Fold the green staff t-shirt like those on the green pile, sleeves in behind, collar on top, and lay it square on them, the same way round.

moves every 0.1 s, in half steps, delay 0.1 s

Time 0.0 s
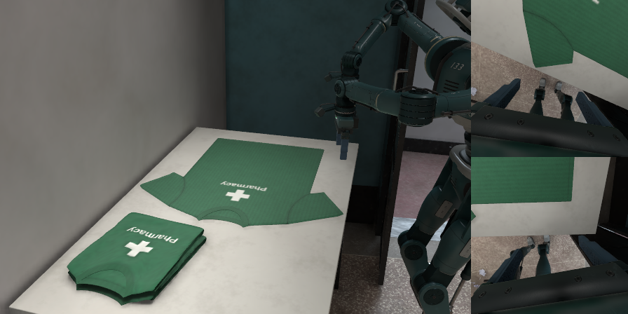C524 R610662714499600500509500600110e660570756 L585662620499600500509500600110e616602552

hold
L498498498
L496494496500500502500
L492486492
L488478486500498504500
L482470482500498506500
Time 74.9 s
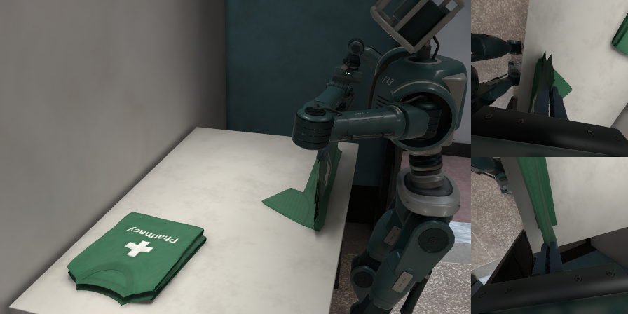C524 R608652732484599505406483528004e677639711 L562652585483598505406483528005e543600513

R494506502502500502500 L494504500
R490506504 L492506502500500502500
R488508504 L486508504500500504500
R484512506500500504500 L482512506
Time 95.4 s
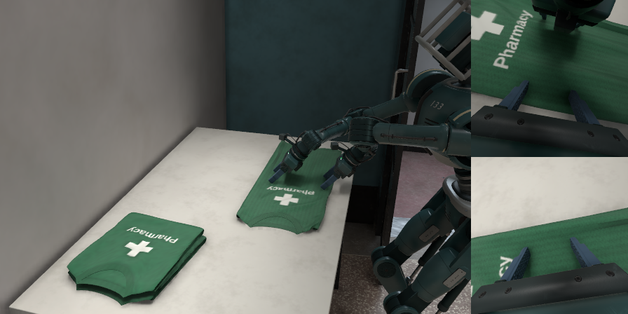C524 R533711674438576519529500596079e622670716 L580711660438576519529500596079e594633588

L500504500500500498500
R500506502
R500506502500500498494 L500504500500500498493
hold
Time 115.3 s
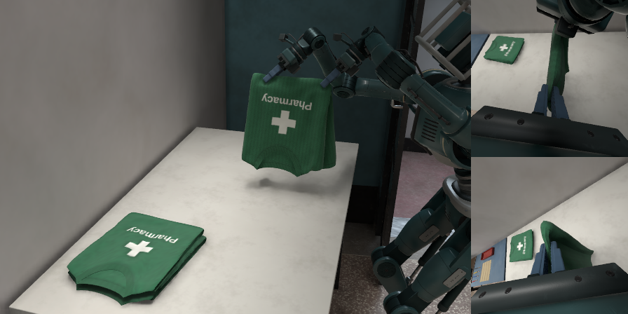C524 R524613664424565492528543586008e604630706 L571614649430572500530529591009e607582575

R478498476488502504500 L476496474494502502500
R478498476488502506500 L476498474492502502500
R478498476486502506500 L474498472492502504500
R476498476486502506500 L474496472492502504500
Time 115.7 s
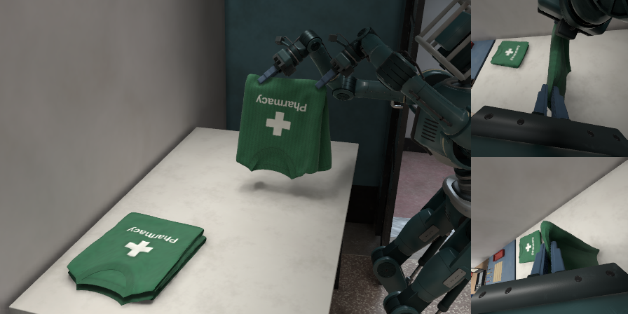C524 R518613658422561487528553580008e603632702 L565613642428570497531536588009e606583569

R474496474486502506500 L474496472492502504500
R476496472486502506500 L474498470490502504500
R476496474486502506500 L474498470490502504500
R474496474486502508500 L474496470492502504500
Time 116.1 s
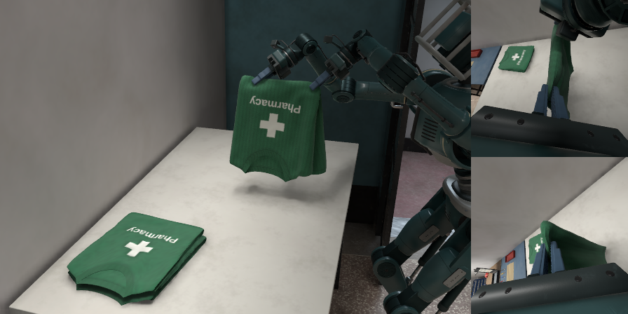C524 R513613653419557483527561574008e602632698 L560613636427568494531542585009e605583566

R474496474486502508500 L474496470492502504500
R474498474486502506500 L472496470490502504500
R476498474486502506500 L472496472490504504500
R476498474486504506500 L474496470492504504500
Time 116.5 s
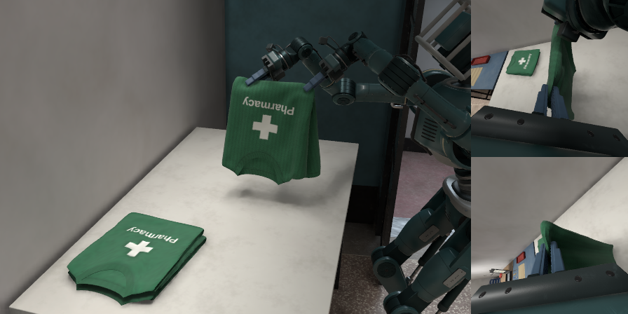C524 R508612647417551478525570567007e600633693 L554612630425565490532548582009e605583562

R476496474486504506500 L474498470492502504500
R474496474486502508500 L474498470492502504500
R476496476486502508500 L474496472492502504500
R476498476486502506500 L474496472492502504500
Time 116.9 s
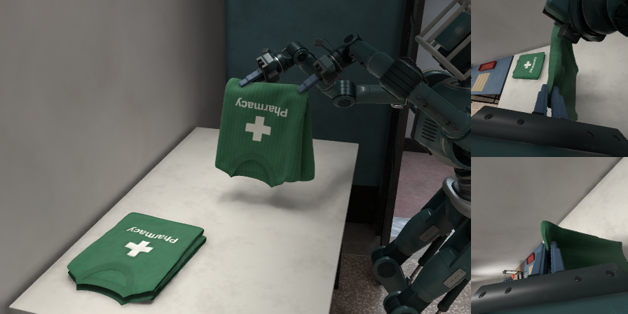C524 R502612641414544475523578559007e599633688 L548612623423562488532554578009e605584557

R476496476486502506500 L474496472492502504500
R478496476488502506500 L476498474492502504500
R478496478488502506500 L476498474492502504500
R478496478488502506500 L478498476492502504500
